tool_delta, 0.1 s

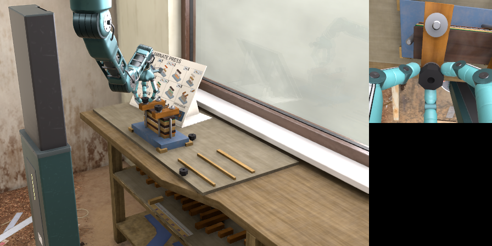R -185 731 2139, 0 100 0, 13 0 -99, 36, tips 0 -26 151, 22 13 151, -23 13 152. Base. Camera 926, 0 37 93, 100 0 0

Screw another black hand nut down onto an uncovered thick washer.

R501500500500500450515t500491501i508504501m495503500
